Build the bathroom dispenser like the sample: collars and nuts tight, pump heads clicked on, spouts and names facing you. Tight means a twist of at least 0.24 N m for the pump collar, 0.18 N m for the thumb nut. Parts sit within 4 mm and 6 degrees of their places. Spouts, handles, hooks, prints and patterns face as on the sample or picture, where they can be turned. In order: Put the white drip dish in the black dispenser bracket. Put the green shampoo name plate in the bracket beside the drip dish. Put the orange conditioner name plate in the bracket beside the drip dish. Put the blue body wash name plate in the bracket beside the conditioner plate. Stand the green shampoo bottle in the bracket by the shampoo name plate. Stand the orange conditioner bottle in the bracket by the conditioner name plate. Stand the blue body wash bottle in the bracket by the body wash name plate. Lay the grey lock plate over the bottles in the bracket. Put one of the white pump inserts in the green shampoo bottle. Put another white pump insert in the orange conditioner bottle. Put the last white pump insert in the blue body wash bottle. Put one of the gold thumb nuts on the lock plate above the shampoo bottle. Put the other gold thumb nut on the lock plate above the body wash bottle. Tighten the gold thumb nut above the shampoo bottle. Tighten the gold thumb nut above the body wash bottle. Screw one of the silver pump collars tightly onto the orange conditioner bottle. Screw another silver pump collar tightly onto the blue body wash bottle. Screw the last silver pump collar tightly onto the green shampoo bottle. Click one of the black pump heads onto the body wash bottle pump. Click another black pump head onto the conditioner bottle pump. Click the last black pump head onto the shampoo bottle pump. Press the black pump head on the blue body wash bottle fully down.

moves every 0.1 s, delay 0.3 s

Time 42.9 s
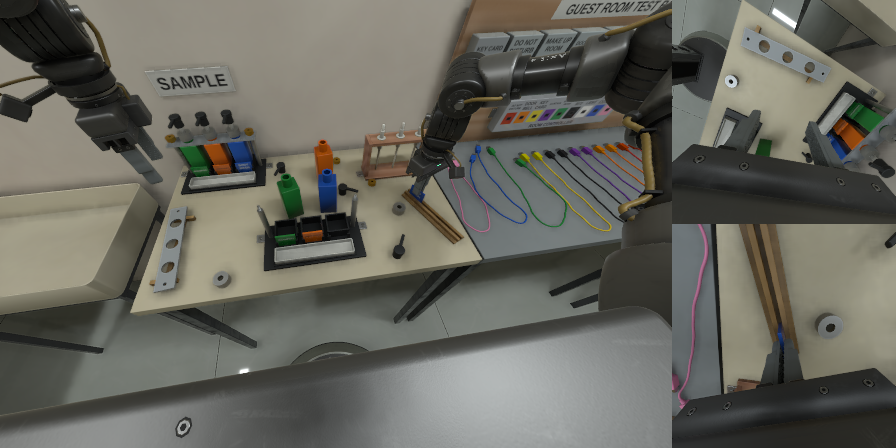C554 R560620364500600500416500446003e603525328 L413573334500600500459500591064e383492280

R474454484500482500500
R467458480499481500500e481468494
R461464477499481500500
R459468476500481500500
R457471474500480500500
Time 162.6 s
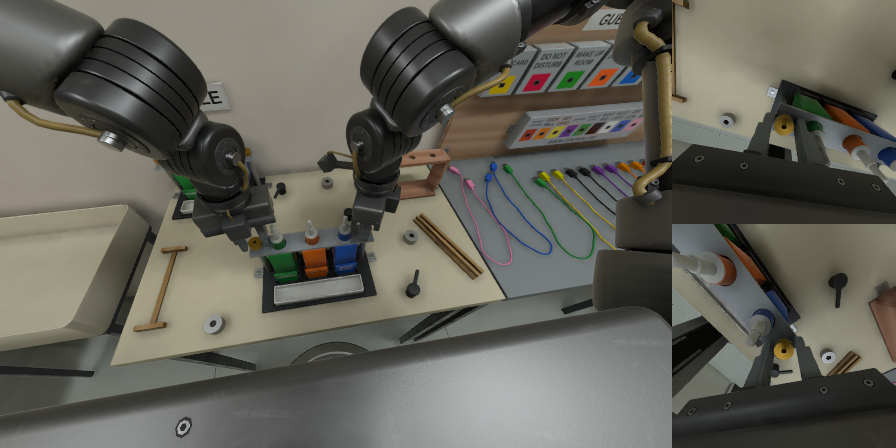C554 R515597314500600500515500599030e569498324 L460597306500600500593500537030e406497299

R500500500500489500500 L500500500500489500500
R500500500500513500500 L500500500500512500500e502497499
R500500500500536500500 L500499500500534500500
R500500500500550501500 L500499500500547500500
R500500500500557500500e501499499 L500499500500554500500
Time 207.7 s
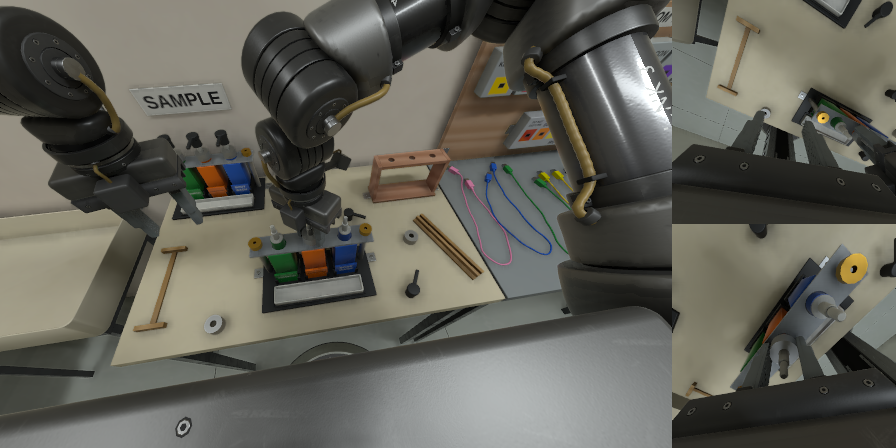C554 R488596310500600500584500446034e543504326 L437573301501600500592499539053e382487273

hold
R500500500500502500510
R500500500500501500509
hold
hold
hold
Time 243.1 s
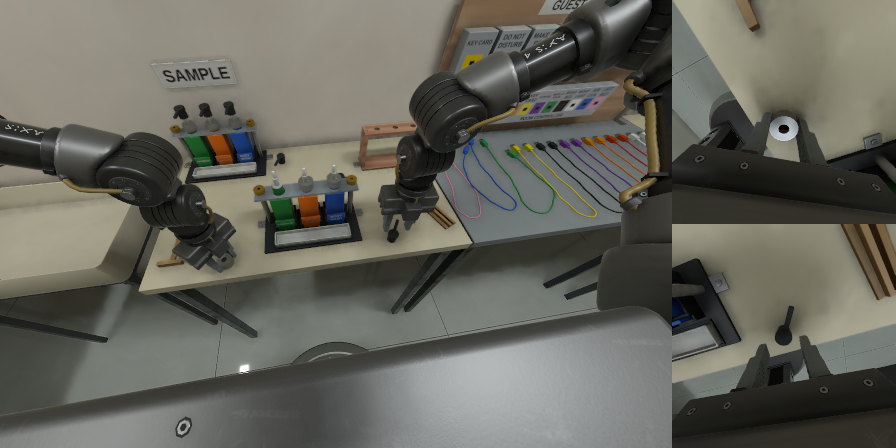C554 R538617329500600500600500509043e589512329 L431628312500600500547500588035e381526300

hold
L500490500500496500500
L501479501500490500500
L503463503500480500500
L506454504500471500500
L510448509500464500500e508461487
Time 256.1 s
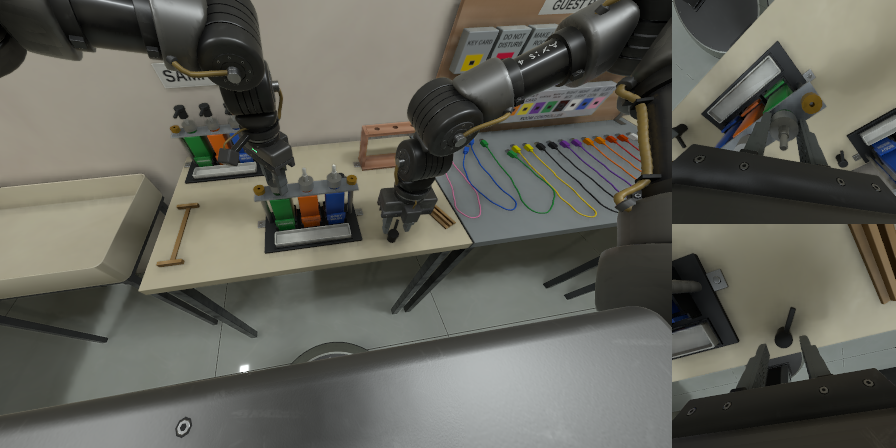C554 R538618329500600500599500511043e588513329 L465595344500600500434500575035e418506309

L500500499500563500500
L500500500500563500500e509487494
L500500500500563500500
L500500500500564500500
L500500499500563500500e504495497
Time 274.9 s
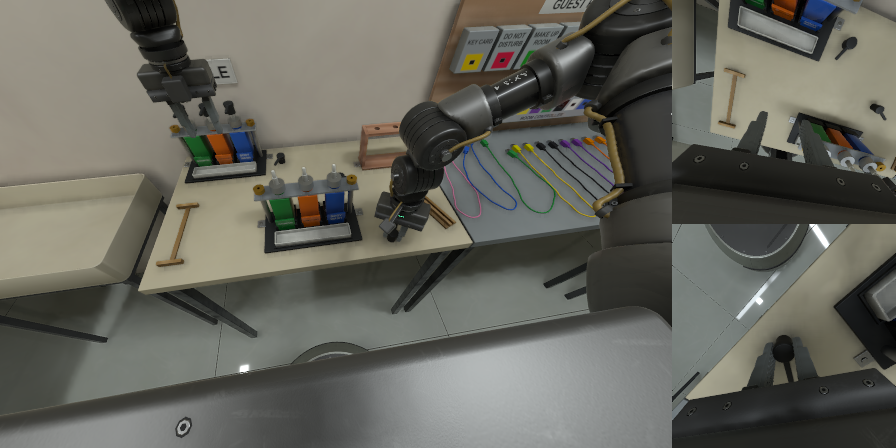C554 R538626329500600500408500540025e588521332 L427572364500600500597500524045e412498302

R479455510500554500500
R475456513500555500500
R472459514500555500500
R470460515500554500500
R468462516500554500500
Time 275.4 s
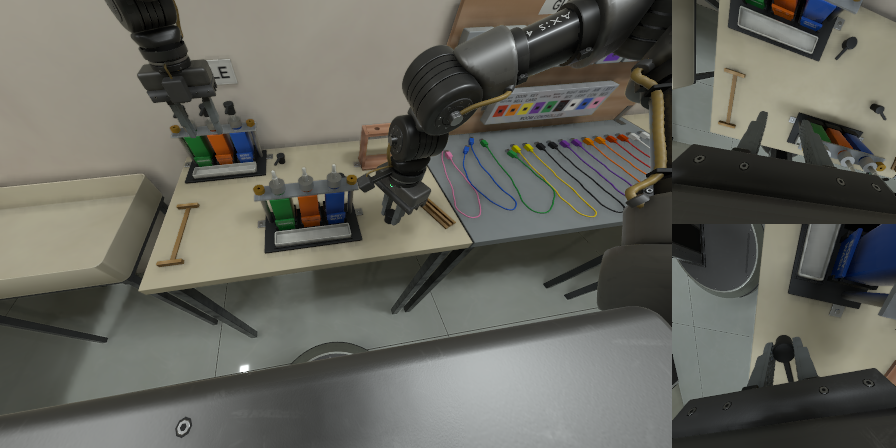C554 R532607333500600500452500588025e586507327 L427573364500600500597500524045e412498302

R467463517500555500500e471484495
R466464517500555500500e469485495
R465465517500555500500e466485493
R465468517500554500500e463484490
R466475518500550500500e462488491
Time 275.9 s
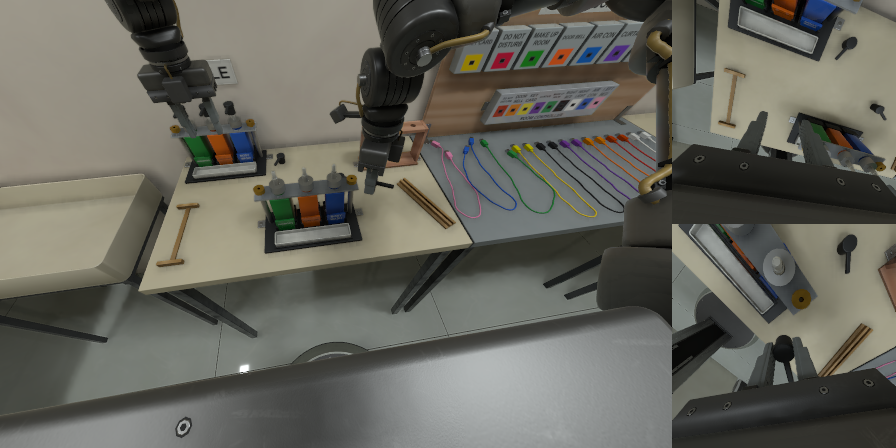C554 R518588340500600500539500592025e575499325 L427573364500600500597500524045e412498302

R469483516500543500500e464493493
R479497511500531500500e475498497
R490507506501519500500e488502500
R498510502
hold
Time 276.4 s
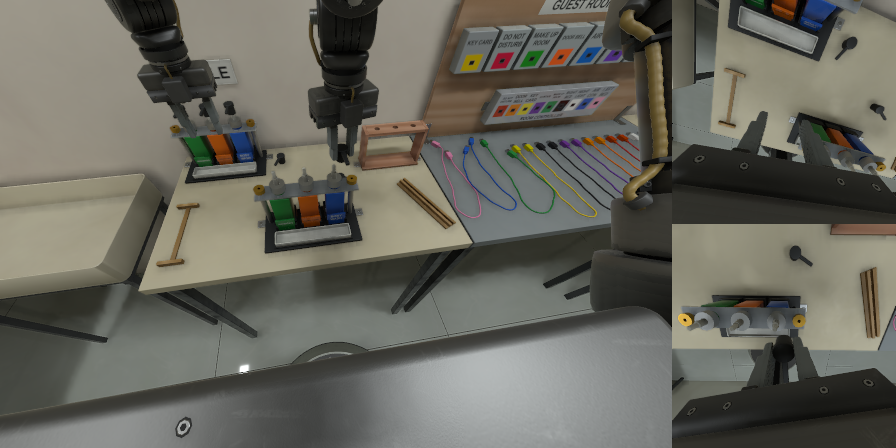C554 R502574348500600499595500532026e558493321 L427573364500600500597500524045e412498302

R501501500500500500500
hold
hold
R500505499
R500510499
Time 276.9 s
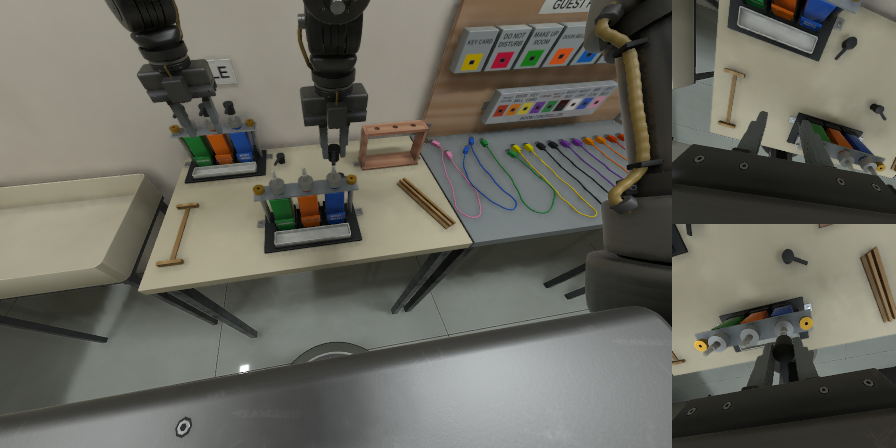C554 R499577349500600500599500516026e554494321 L427572364500600500597500524045e412498302

R500512499
R500512500
R500511500
R500511500
R500510500
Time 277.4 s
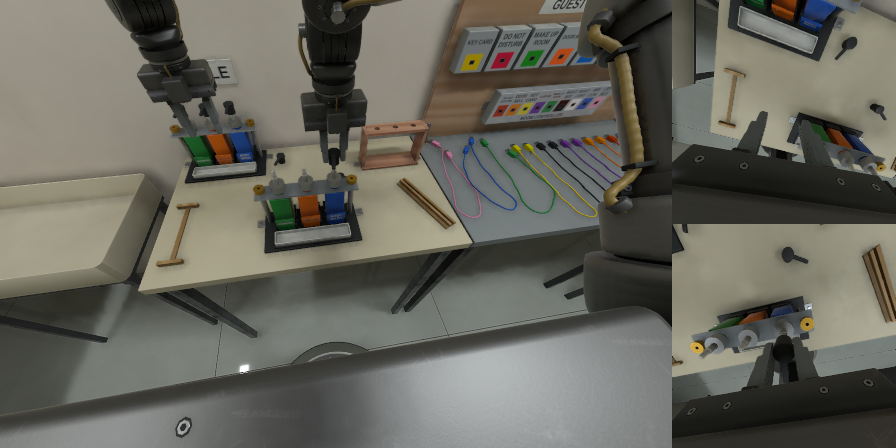C554 R499579349500600500599500516026e555495322 L427572364500600500597500524045e412498302

R500513500
R501515500
R501515500499501500500
R501514500
hold
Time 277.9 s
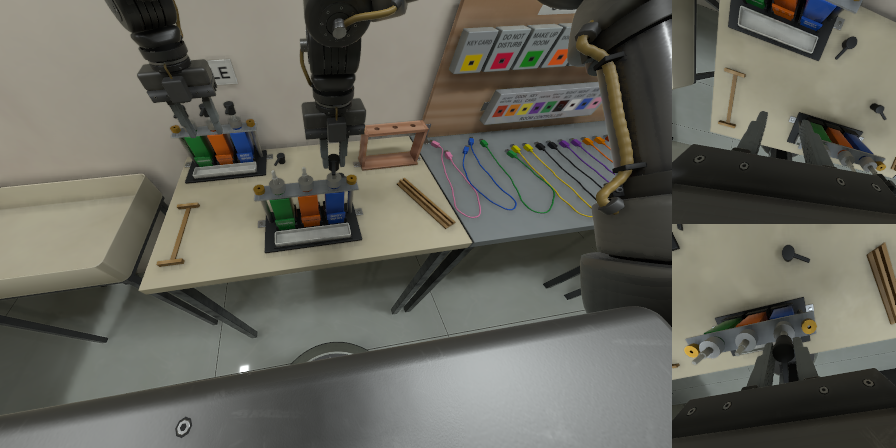C554 R499583350500600501599500516026e555498325 L427572364500600500597500524045e412498303

hold
hold
hold
R500515500
R500516500
R501517500
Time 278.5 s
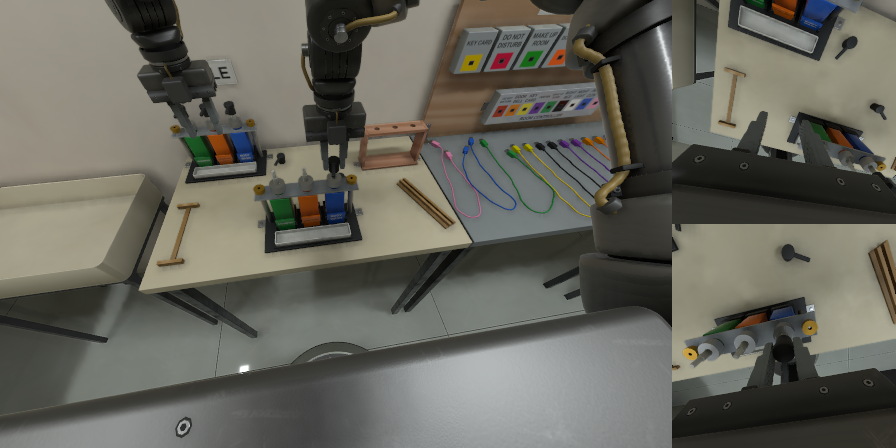C554 R499584350499600501599500515026e555498325 L427572364500600500597500524045e412498303

hold
hold
hold
hold
R500510500
R500506500
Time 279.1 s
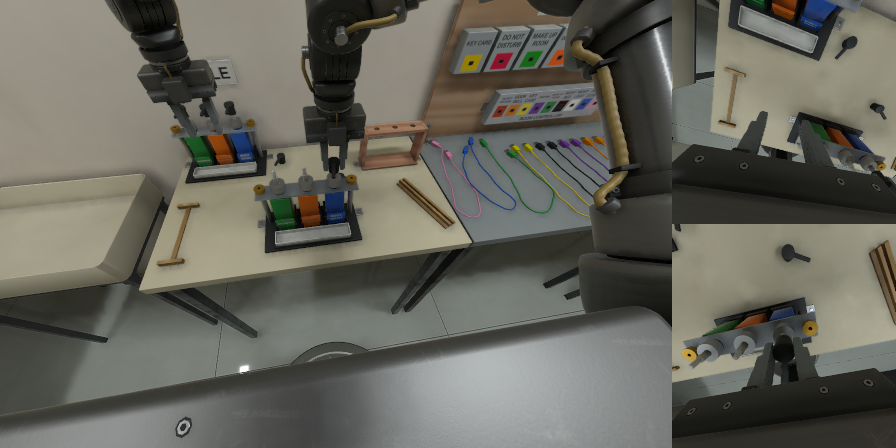C554 R499585350499600501599500515026e555499326 L427572364500600500597500524045e412498303

R501502500
R501499500
R501498500
hold
hold
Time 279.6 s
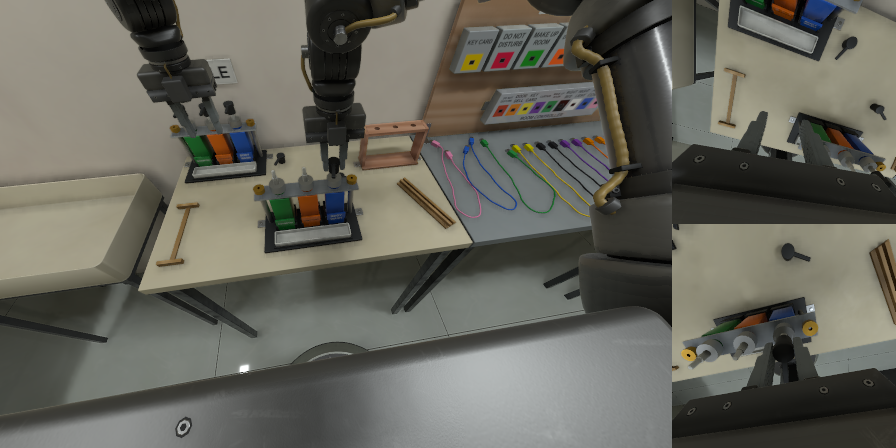C554 R499585349500600500599500515026e555499325 L427572364500600500597500524045e412498302

R500498499500500500510
R500498499500500500509
hold
hold
hold
hold
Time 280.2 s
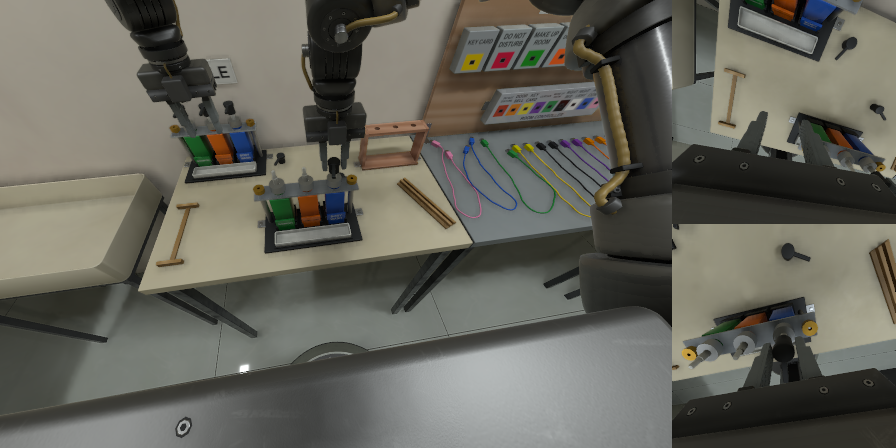C554 R499584349499600500599501515035e555499325 L427572364500600500597500524045e412498302

R500490500 L494497499
R500480501500497500503 L487493498
R500474507500482500500 L478494496
R501478514500465500507e490482486 L473498495
R501483521501452500500 L476504497
R501487525501449500500 L484507499
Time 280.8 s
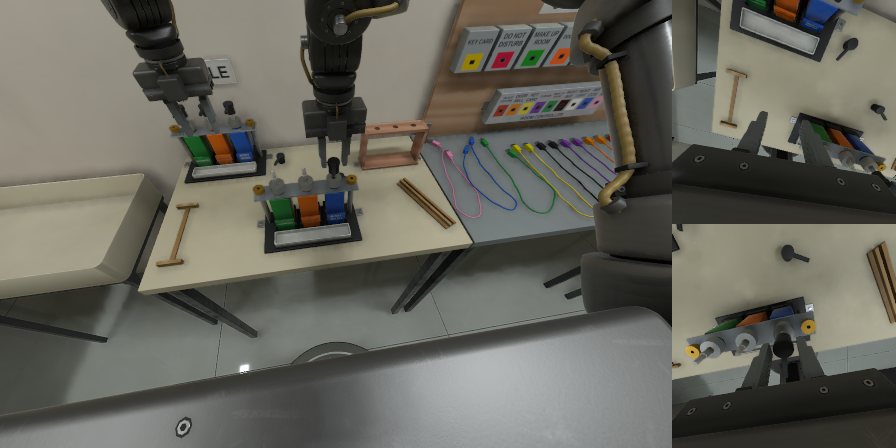C554 R499581349499600500599501516035e555496323 L425571363500600500597500524045e411497301

R502491525500452500500 L493506499500500501500
R503493523500457500503
R502498516501467500500
R501501510501477500500
R500503504501488500500
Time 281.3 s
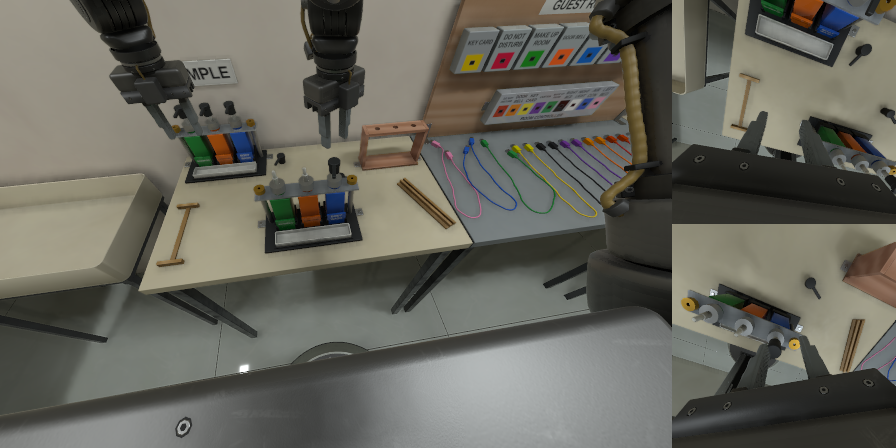C554 R500573359500600500566500575042e550490318 L416573362500600500597500524045e406498300

R500502502
hold
hold
hold
R500500499
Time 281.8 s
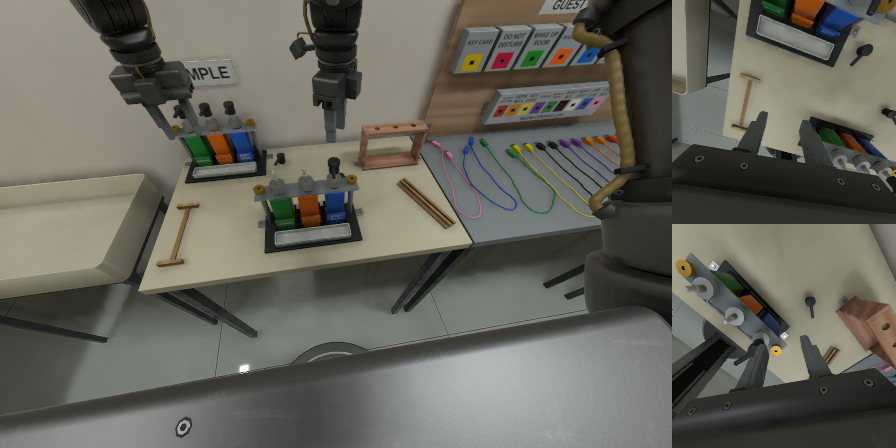C554 R500573363500600500536500593045e546490317 L416573362500600500597500524045e406498300

R500500498 L500500499 B501500500
R501500496 L501500497 B503500500
R501500495 L501500495 B505500500
R501500494 L501500493 B507500500
R501500492 L501500492 B508500500
R501500490 L501500490 B510500500
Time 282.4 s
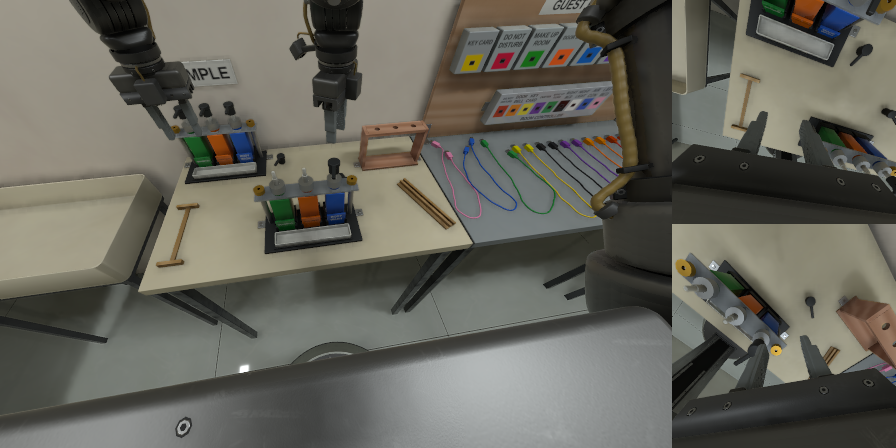C554 R500573363500600501536499593045e547490317 L417573362500600500597500524045e405497299

R502500488 L502500488 B511500500
R503500487 L502500487 B512500500
R503500486 L502500486 B513500500
R502499485 L502500485 B514500500
R502499484 L502500484 B515500500
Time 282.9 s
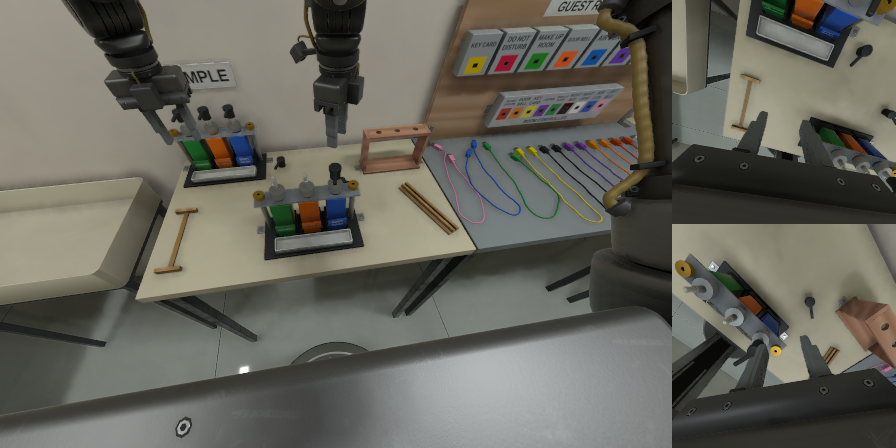C554 R501573358500600501536499593045e550488316 L417573357499600500597501524045e401496296

R502500483 L503500483 B516500500
R503500482 L503500482 B517500500
R503500482 L503500481 B517500500
R503500481 L503500481 B517500500
R503500481 L503499481 B518500500
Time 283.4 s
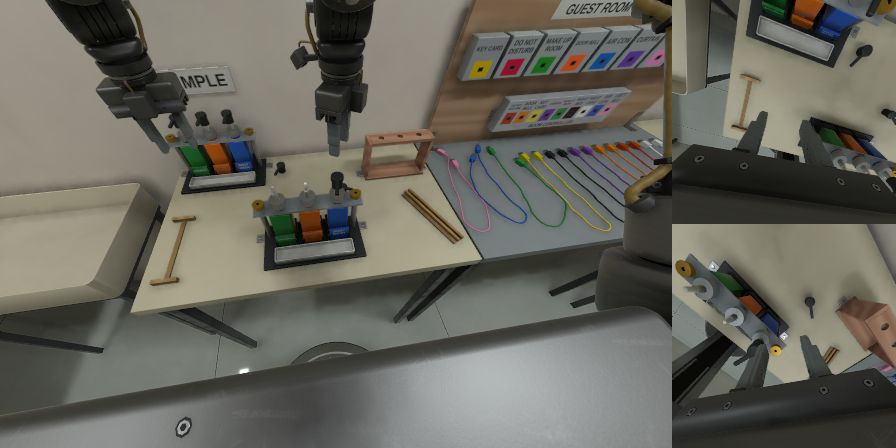C554 R502573351500600501536499593045e554486314 L418573350499600500597500524045e395495292

R503500481 L502499481 B518500500
R503500482 L503500482 B517500500
R503500482 L503500482 B517500500
R503499482 L503500482 B517500500
R503500482 L503499482 B516500500
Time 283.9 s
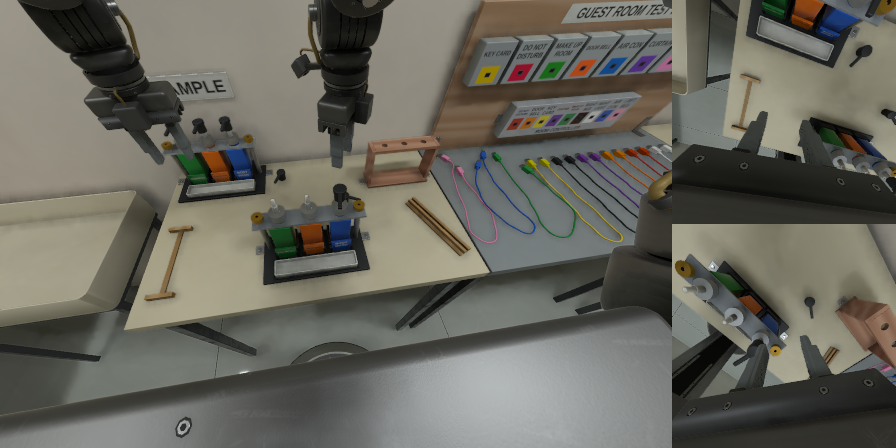C554 R503573342500600501536499593045e559484313 L420573341499600500597501524045e389494287

R502500484 L502500484 B515500500
R502500484 L502500484e493497491 B514500500
R502500486 L502500486e494497492 B513500500
R502500487 L502500487e495497492 B512500500
R502499488 L502500489 B511500500
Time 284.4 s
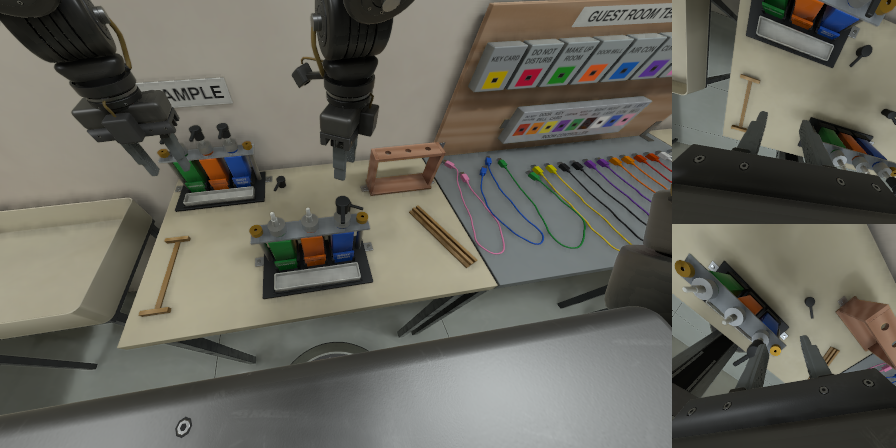C554 R504573334500600501536499593045e562483312 L421573332499600500597501524045e385493283

R502499490 L502500490 B509500500
R502500491 L502499491 B508500500
R501500493 L501499493 B506500501
R501500494 L501500494 B505500501
R500500497
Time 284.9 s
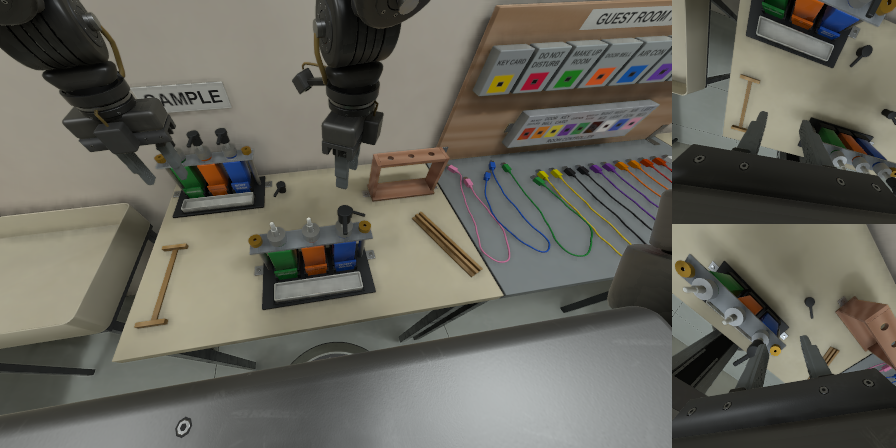C554 R505573328500600501536499593045e565482311 L422573327499600500597501524045e382492280

L500500498
hold
hold
hold
R500500500
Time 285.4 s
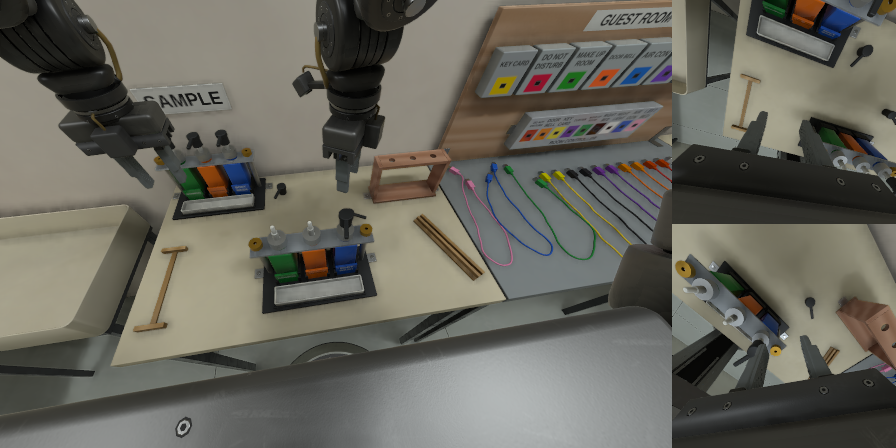C554 R506573326500600501536500593045e565481311 L422573325500600500597500524045e381492279

hold
hold
R501507505
R503517512
R504532521
R505541525
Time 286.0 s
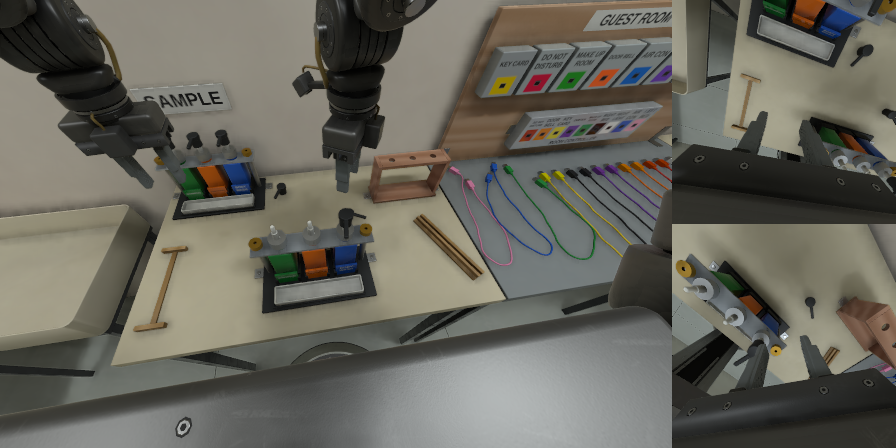C554 R506573326500600501536500593045e565482311 L422573325500600500597500524045e381492279

R505549527
R505551527500500500500
R505552526e492534524
R505552524e492533521
R504549520
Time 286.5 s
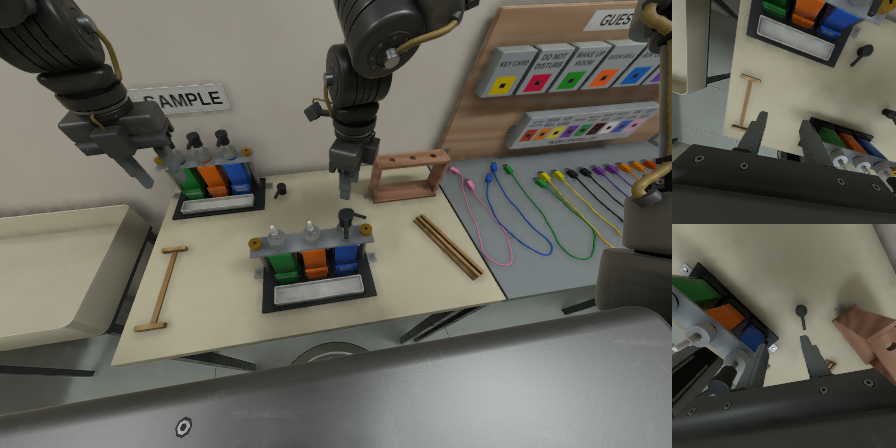C554 R507590337500600500536500593045e563491320 L422573325500600500597500524045e381492279

R503543515
R502533509
R501523503e499521510
R500512500500500500500
hold
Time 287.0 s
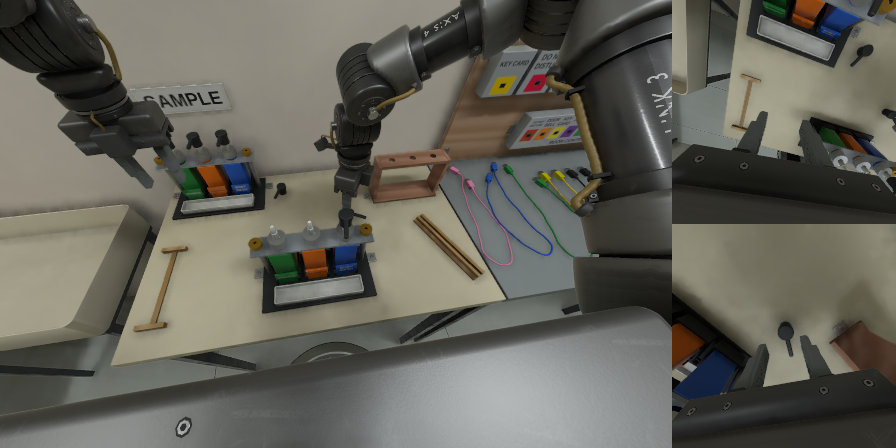C554 R509613346500600500536500593045e560507330 L422573325500600500597500524045e381492279

R500500500
hold
hold
R500510500
R500519500
R500525499
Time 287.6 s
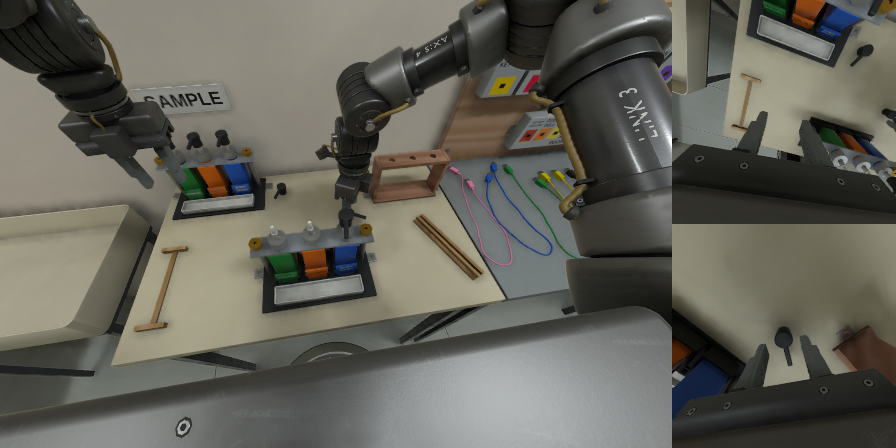C554 R509618347500600500536500593045e559513333 L422573325500600500597500524045e381492279

R500521500e499519507
R500513500e501514505
hold
hold
R500499500500500500474
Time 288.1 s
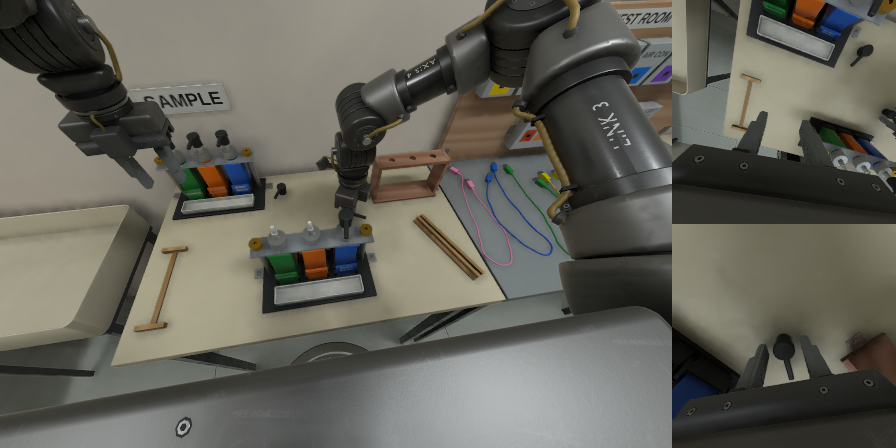C554 R509626347500600500536500593045e558519335 L422573325500600500597500524045e381492279

R500500500
hold
hold
hold
hold
hold
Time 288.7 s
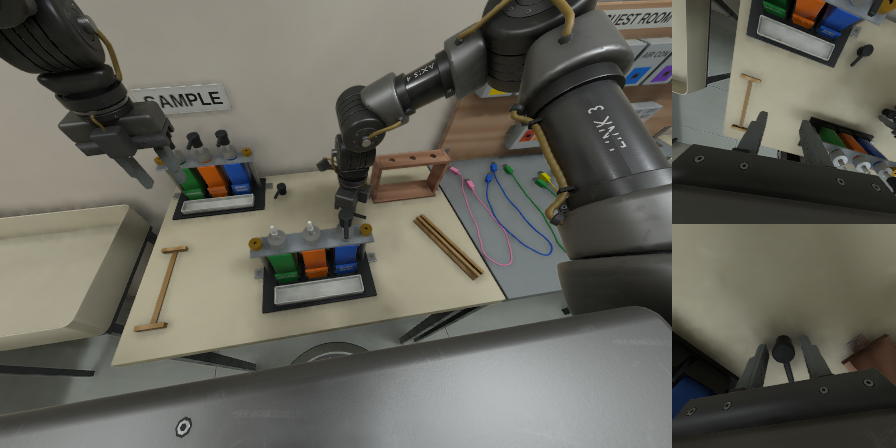C554 R509627347500600500536500593045e559521336 L422573325500600500597500524045e381492279

hold
hold
R500500500500500500492
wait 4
R500490499500502500500
R500478499500505500500
R499462498500511500500
R498452496500517500500
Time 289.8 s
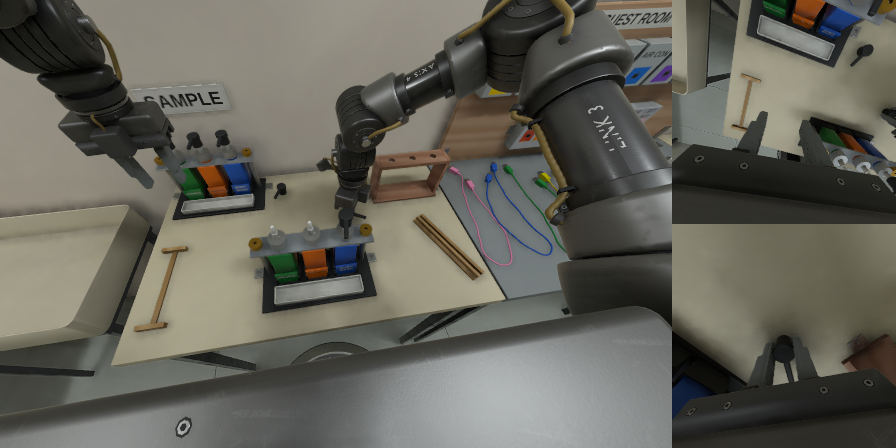C554 R509627347500600500536500593025e559521336 L422573325500600500597500524045e381492279

R497445494500521500500
R495444491500522500500
R492445486500522500500e501465481
R489447481499522499500
R486449475499522499500
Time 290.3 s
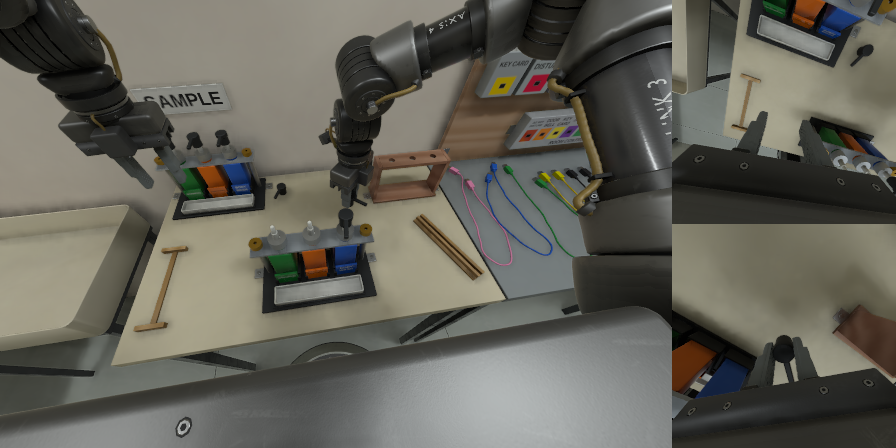C554 R508606345499600500557500582025e562510331 L422573325500600500597500524045e381492279

R483454470500522500500
R480462464500522500500
R477468458500522500500
R474475455499522500500
R473480454499522500500
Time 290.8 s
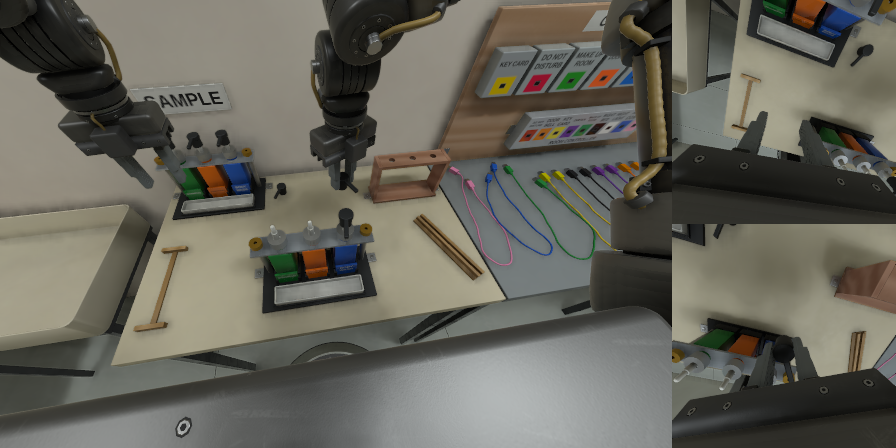C554 R502582335500600501583500556025e562495323 L422573325500600500597500524045e381492279

R475490457499520500500e477491490
R479499463499517500500
R487509476499512500500
R494513489500507500500
R499511498500503500500
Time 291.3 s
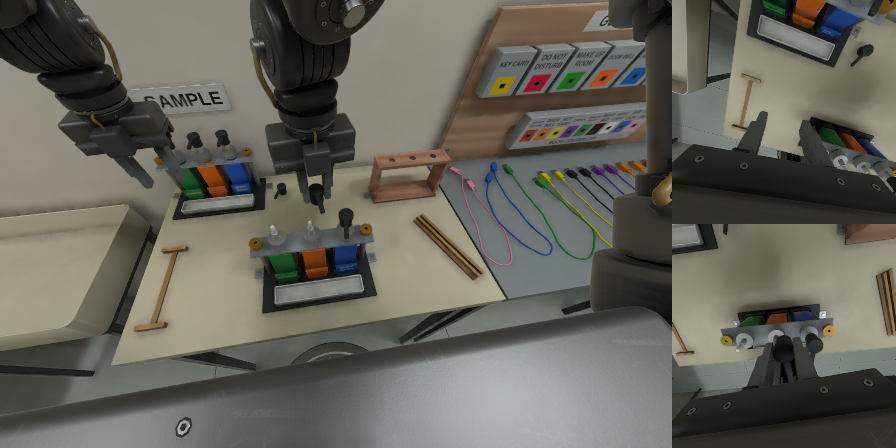C554 R491573314500600501597500524025e553488316 L422573325500600500597500524045e381492279

hold
hold
hold
R500506500
R500511501
